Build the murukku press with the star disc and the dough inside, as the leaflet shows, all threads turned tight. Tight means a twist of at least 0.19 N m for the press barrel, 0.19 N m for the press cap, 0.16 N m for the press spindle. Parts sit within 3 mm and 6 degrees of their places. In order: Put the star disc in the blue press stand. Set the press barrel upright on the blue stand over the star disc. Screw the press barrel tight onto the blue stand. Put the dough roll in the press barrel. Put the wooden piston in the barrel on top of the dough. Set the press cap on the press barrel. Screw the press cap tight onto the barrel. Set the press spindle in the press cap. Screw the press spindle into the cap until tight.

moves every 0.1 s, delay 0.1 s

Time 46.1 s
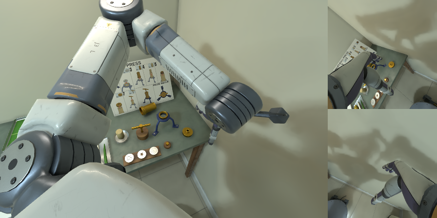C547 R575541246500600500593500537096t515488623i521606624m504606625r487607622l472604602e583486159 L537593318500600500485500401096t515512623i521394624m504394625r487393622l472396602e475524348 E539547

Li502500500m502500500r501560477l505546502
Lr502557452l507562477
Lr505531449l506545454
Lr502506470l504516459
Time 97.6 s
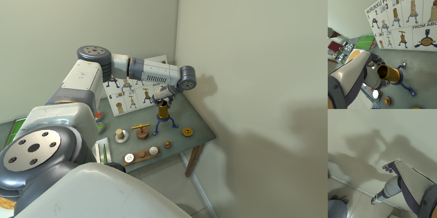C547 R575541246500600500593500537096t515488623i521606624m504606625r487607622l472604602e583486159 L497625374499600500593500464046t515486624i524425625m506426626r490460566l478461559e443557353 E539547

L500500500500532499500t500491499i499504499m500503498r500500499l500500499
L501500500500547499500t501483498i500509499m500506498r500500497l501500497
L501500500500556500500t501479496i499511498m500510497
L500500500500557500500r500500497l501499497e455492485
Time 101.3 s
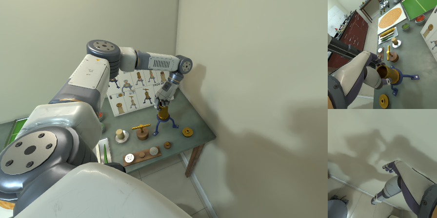C547 R575542246500600500593500537096t515488623i521606624m504606625r487607622l472604602e583486159 L497626374500600500572500569042t521483624i523427625m505427625r490457556l478458551e451554354 E539547

Lt495493499i500503499m500504499
L501500499500502500500t500501500i500499500m500499500
Lt500503500i500497500m500497500
L500499500500502500500t500504500i500496500m500495500
L500495500t500504500i500496500
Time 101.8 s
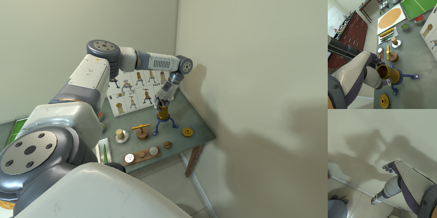C547 R575542246500600500593500537096t515488623i521606624m504606625r487607622l472604602e583486159 L497626374500600500573500568047t522486625i523424625m505424626r490457556l478458551e451554354 E539547

L499490500500499500500t498501500i500496500m500496500r500501502l500501501
L499482500t496499500r500502504l500502504
L497476499t495498500m501499500r500503505l500501503e494488499
L487477495500496500500t496499500r500501506l501501505e483488498
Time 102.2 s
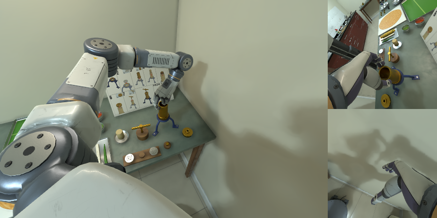C547 R575542246500600500593500537096t515488623i521606624m504606625r487607622l472604602e583486159 L497621373501600500573500568053t519488625i523420625m505420626r490459559l478460553e449552354 E539547

L475484491499492500500e469493495
L463495488499490500500r500500504l500500503e460497492
L455504485500488500500t499500500l500500502
L453510484500487500500r500500502
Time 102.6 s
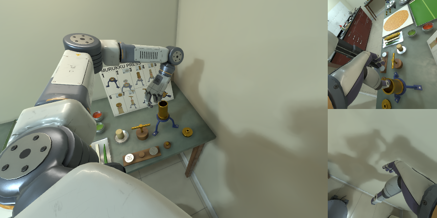C547 R575541246500600500593500537096t515488623i521606624m504606625r487607622l472604602e583486159 L485615370501600500565500576052t516487625i523420625m506420626r490460565l478460558e438548352 E539547

L453514484500486500500r500500501
L454517484499486500500l501500501
L454520483499487500500
L455522484500487500500
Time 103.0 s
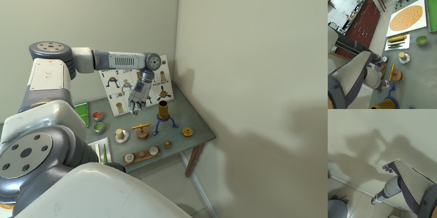C547 R575541246500600500593500537096t515488623i521606624m504606625r487607622l472604602e583486159 L466621363501600500549500587052t515487625i523420625m506420626r490460566l479461559e418551344 E539547

L456524485500488501500
L457527486500488501500
L460529486500488500500
L466530488500490500500
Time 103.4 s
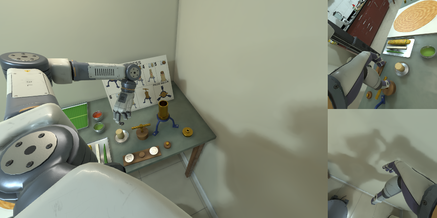C547 R575541246500600500593500537096t515488623i521606624m504606625r487607622l472604602e583486159 L448632356500600500533500595052t515487625i523420625m506420626r490460566l479460559e403554334 E539547

L473530490500493500500
L484524494500496500500
L492517497
L498509500500499500500
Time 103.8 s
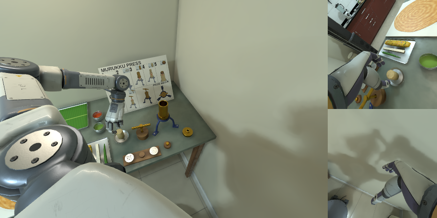C547 R575541246500600500593500537096t515488623i521606624m504606625r487607622l472604602e583486159 L438643353500600500524500597052t515487625i523420625m506420626r490460566l479460559e398555329 E539547

hold
hold
hold
L501502500
L501505500
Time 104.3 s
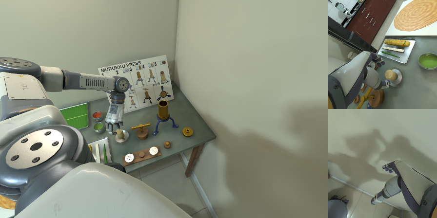C547 R575541246500600500593500537096t515488623i521606624m504606625r487607622l472604602e583486159 L438644353500600500523500597052t515487625i523420625m506420626r490460566l479460559e398555329 E539547

L501511500
L500516500
L500518500
L500517501e508501508
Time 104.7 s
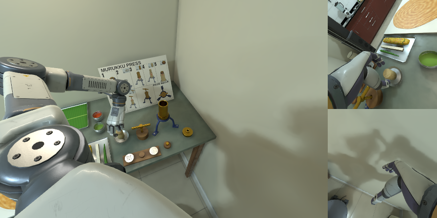C547 R575541246500600500593500537096t515488623i521606624m504606625r487607622l472604602e583486159 L438650353500600500523500597052t515487625i523420625m506420626r490460566l479460559e400556331 E539547

L500513500
L500508500
hold
L500501500
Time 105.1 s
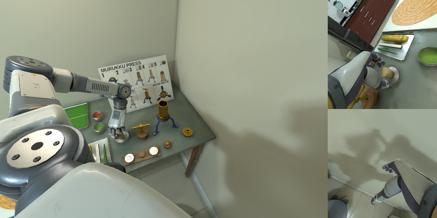C547 R575541246500600500593500537096t515488623i521606624m504606625r487607622l472604602e583486159 L438655353500600500523500597052t515487625i523420625m506420626r490460566l479460559e402556333 E539547

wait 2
Lt500495500i500505500m500505500
hold
Lt500495500i500505500m500505500
Lt500496500i500505500m500506500
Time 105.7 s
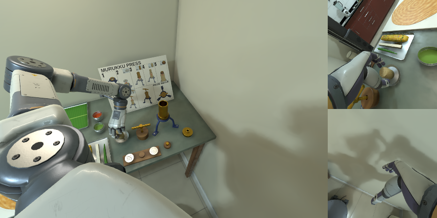C547 R575541246500600500593500537096t515488623i521606624m504606625r487607622l472604602e583486159 L438655353500600500523500597045t515484625i523424625m506424626r490460566l479460559e402557333 E539547

Lt500496500i500505500m500505500
Lt500496500i500505500m500506500
Lt500496500i500505500m500506500
Lt500495500i500505500m500506500
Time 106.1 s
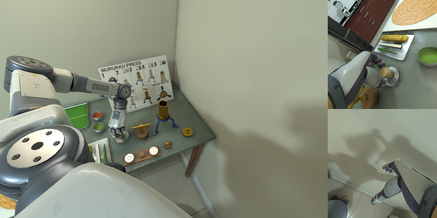C547 R575541246500600500593500537096t515488623i521606624m504606625r487607622l472604602e583486159 L438655353500600500523500597035t515479625i523430625m506430626r490460566l479460559e403557333 E539547

Lt499500500i500505500m500500499
Lt500497499i500501500m500502499
Lt500492498i500502499m500504498r500500498l500500499
Lt501493499i500501499m500504499r500500497l500500497
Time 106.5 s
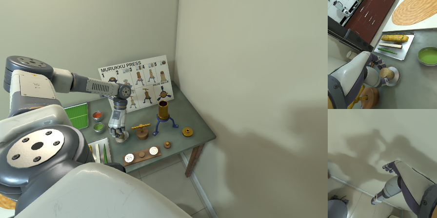C547 R575541246500600500593500537096t515488623i521606624m504606625r487607622l472604602e583486159 L438655353500600500523500597032t515479625i524433626m506432625r490460566l479460559e402557333 E539547

L500498500i500502499r500500497
L500494500500499501500r500500497l500500498
L500487500t500495499r500499498l500500498
L501478500
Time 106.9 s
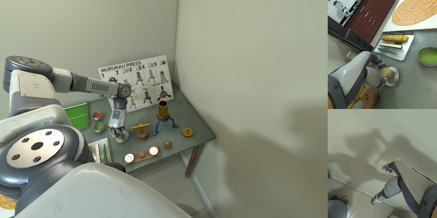C547 R575541246500600500593500537096t515488623i521606624m504606625r487607622l472604602e583486159 L438654353500600500523500597030t516477624i524433625m506433625r490460562l479460556e402556333 E539547

L504468501
L508460503500499500500
L514455505500497500500
L520454507500495500500t500495499i499502500r500500499l500499500
